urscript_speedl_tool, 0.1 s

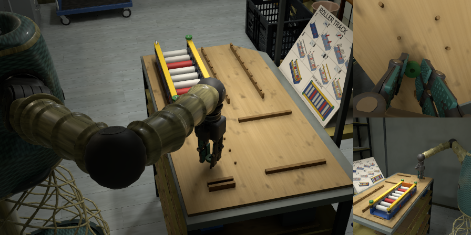R 57 927 1045, 0 100 -1, 85 0 -52, 25. Base. Camera 989, -3 60 80, 100 5 0

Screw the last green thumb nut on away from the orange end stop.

speedl(in_tool([0.117, -0.117, -0.133, 0.00, 0.02, -0.45]), a=5)
rq_move(255)
set_base([0.000, 0.000, 0.00])
